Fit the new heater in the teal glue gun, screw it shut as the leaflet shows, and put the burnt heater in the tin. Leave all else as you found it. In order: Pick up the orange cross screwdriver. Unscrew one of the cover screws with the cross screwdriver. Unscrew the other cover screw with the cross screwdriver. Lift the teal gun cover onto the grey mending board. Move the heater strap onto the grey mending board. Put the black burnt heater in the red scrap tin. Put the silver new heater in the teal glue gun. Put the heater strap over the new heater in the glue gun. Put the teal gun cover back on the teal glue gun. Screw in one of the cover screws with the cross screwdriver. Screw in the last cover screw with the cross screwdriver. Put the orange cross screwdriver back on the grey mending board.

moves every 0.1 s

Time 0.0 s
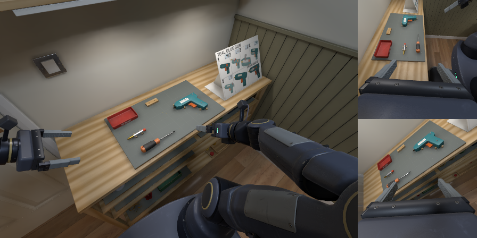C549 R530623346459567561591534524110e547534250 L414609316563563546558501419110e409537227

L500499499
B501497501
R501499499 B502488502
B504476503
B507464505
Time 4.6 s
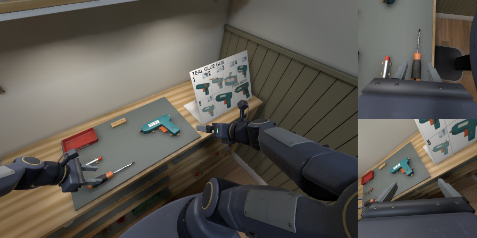C549 R531623346459567561591534524110e546534250 L418653309544585530556500417050e401543243

L506509503
L510516505
L512520507
L512520507
L509516505
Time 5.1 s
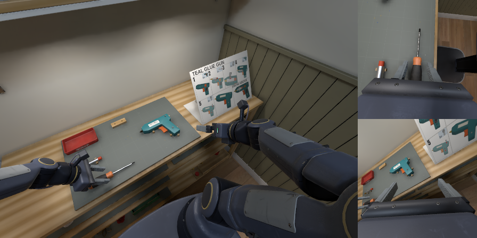C549 R531623346459567561591534524110e546534250 L423662312544585529556500417050e398548250

L507511503
L505509502500500500460
L503505501500500500460
L501501501500500500460
hold
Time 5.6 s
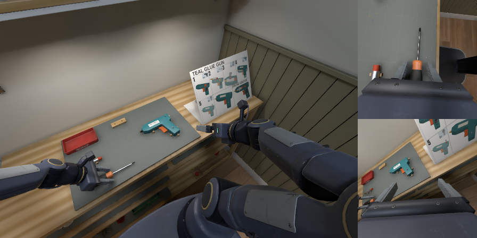C549 R531623346459567561591534524110e546534250 L425666313544585529556500417049e397550254

hold
L500500499500500500465
hold
hold
R500499499500499500460 L500498499
R496498499501496499460 L500492499
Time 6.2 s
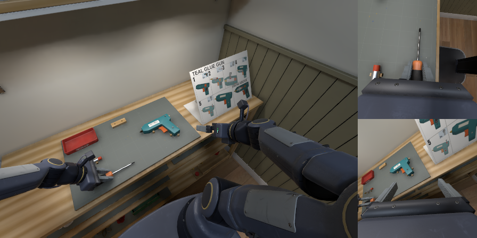C549 R530623346458568561591534525110e547534250 L425665313544585529556500417026e397550254

R491497500503491497460 L500483499
R484494501506483494500 L501470500501501502500
R479492501507477492460 L501462501502503504500
R476491500508474492465 L502465503502507508500
R475491500508473492500 L502475505503511512500
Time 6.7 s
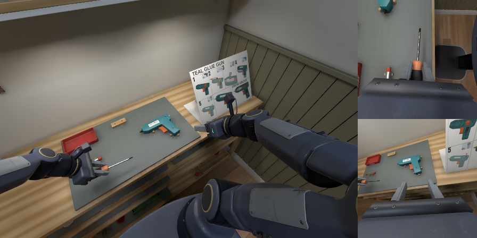C549 R520620346446567551578519559050e551535253 L425650314539588528549506413026e406542246

R474492501508472491500 L502481507505514516500
R475492501509472491500 L502484508506515518500
R475491500509472492500 L503485509506517520500
R475491500508473492500 L503486510506518521500
R476492500508473491500 L502488511506518522500
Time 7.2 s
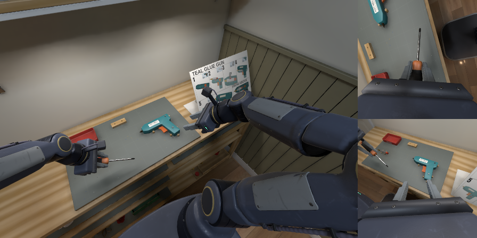C549 R507616347436571531541497591050e557534262 L426643319515594530515527405026e416536243

R476492500508473491500 L502488512506518522500
R477492500508473492500 L503489511507518522500
R477492500509473492500 L503489511507519522500
R477492500509473492500 L503489511506519521500
R477492500508473491500 L503489511506518522500
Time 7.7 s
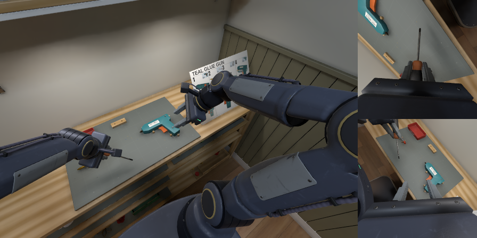C549 R494612348438578510490479597050e558533275 L428637326489591540470535411026e427533243

R477492500508472491500 L504488512507518522500
R478492500508473492500 L504487512507518522500e522497500
R478492500508473492500 L504488512507519522500
R478492501509472491500 L504488512507519522500
R479492501509473491500 L504487512506518522500
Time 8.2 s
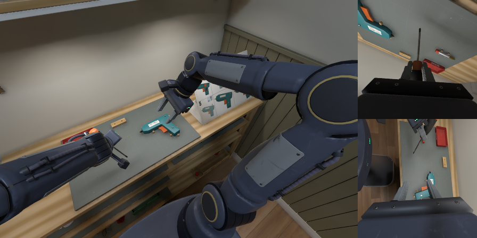C549 R483608348451587494441472575050e557534290 L430631333472577557431525432026e440531243

R479492501509473491500 L505487512506518522500
R478492501508473491500 L505486512507519522500
R478492502508473491500 L505487511506517520500
R478492502508472491500 L504490508505514516500
R479492503509473492500 L503493505504509511500
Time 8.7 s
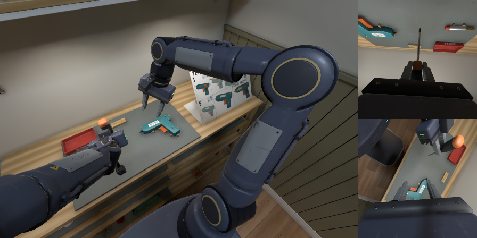C550 R471604350471595488408476532050e549537306 L432626338467560573410502457026e451532244

R479492502509473492500 L502496502
R479492502508473491500 L501497500501501502500
R479492503508473491500
R477492503508474491505
R475492500508475492500
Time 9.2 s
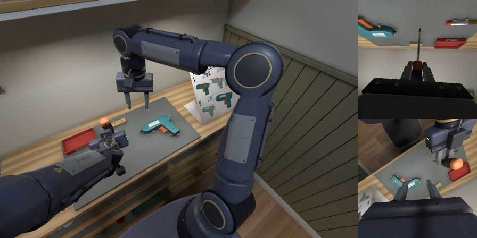C550 R460600352492599493402491482050e535540317 L433625339467558574409500459026e451532244

R472493496508477493500
R466495488506483494500
R460497480504489496500
R458500474502494498500
R460501472e467508502
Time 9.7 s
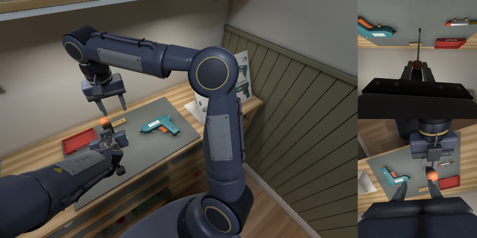C550 R441599343501600500409501459055e517544321 L433625339467558574409500459026e451532244

R469501477
R479501484
R491500492
hold
R500499499
hold
